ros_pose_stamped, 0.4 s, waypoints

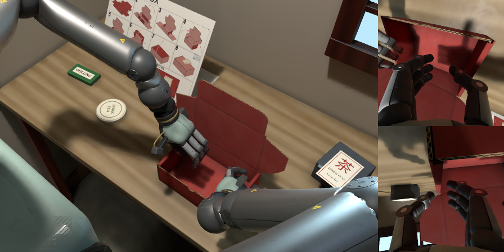R 556 -120 96, 77 12 -62, -10 99 6, 25, tips 0 -23 145, 23 21 146, 0 21 147, -23 22 147. L 528 48 103, 12 -37 -92, -10 92 -38, 32, tips 0 26 145, 23 -24 147, 0 -24 147, -23 -25 147. Base. Camera 66 -349 990, 47 41 -78, 65 -76 -1
right_pose: {position: {x: 0.5555, y: -0.1199, z: 0.0958}, orientation: {x: -0.033, y: 0.901, z: 0.051, w: 0.430}}
right_gripper: {position: 0.0254}
right_thumb: {thumb_x: 0.0000, thumb_y: -0.0226, thumb_z: 0.1447}
right_index: {index_x: 0.0230, index_y: 0.0206, index_z: 0.1464}
right_middle: {middle_x: 0.0000, middle_y: 0.0206, middle_z: 0.1468}
right_ring: {ring_x: -0.0230, ring_y: 0.0221, ring_z: 0.1467}
left_pose: {position: {x: 0.5275, y: 0.0480, z: 0.1031}, orientation: {x: -0.060, y: 0.979, z: -0.190, w: 0.050}}
left_gripper: {position: 0.0320}
left_thumb: {thumb_x: 0.0000, thumb_y: 0.0257, thumb_z: 0.1448}
left_index: {index_x: 0.0230, index_y: -0.0238, index_z: 0.1465}
left_middle: {middle_x: 0.0000, middle_y: -0.0240, middle_z: 0.1471}
left_ring: {ring_x: -0.0230, ring_y: -0.0247, ring_z: 0.1467}
base: {forward: 0.0000, left: 0.0000, turn_left: 0.000}

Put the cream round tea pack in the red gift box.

right_pose: {position: {x: 0.5398, y: -0.1371, z: 0.1441}, orientation: {x: -0.032, y: 0.952, z: 0.191, w: 0.236}}
right_gripper: {position: 0.0341}
right_thumb: {thumb_x: 0.0000, thumb_y: -0.0281, thumb_z: 0.1447}
right_index: {index_x: 0.0230, index_y: 0.0262, index_z: 0.1464}
right_middle: {middle_x: 0.0000, middle_y: 0.0263, middle_z: 0.1468}
right_ring: {ring_x: -0.0230, ring_y: 0.0261, ring_z: 0.1468}
left_pose: {position: {x: 0.5151, y: 0.1161, z: 0.1534}, orientation: {x: -0.073, y: 0.975, z: -0.186, w: 0.097}}
left_gripper: {position: 0.0404}
left_thumb: {thumb_x: 0.0000, thumb_y: 0.0292, thumb_z: 0.1446}
left_index: {index_x: 0.0230, index_y: -0.0284, index_z: 0.1466}
left_middle: {middle_x: 0.0000, middle_y: -0.0282, middle_z: 0.1467}
left_ring: {ring_x: -0.0230, ring_y: -0.0276, ring_z: 0.1467}
base: {forward: 0.0000, left: 0.0001, turn_left: 0.000}
